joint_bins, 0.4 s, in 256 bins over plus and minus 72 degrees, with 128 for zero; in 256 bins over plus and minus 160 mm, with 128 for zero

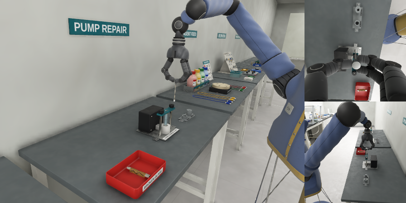R joints 144 27 -122 108 -70 43 14, 681 -114 1068, 0 3 -100, -88 47 1, 8, tips 0 -17 158, 15 14 160, -15 13 159. Torso joints 465. Camera 715 891 1289, 7 -95 -31, -99 -9 4

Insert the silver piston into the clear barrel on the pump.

123 115 129 116 128 131 129 0 128 128 128 128 128 128 128 128 128 127
